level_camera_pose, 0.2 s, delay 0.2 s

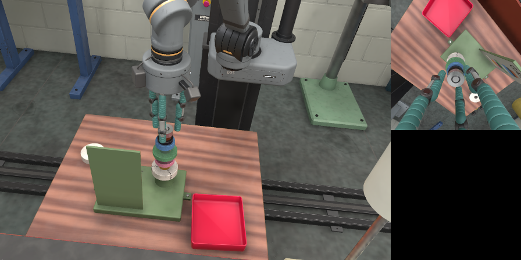R -31 558 613, 0 100 0, -13 0 -99, 47. Base. Camera 1499, 5 67 74, 100 -8 0
R492640403500600500487500401047 B500500500

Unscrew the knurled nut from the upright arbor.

R492640403500600501414501449047
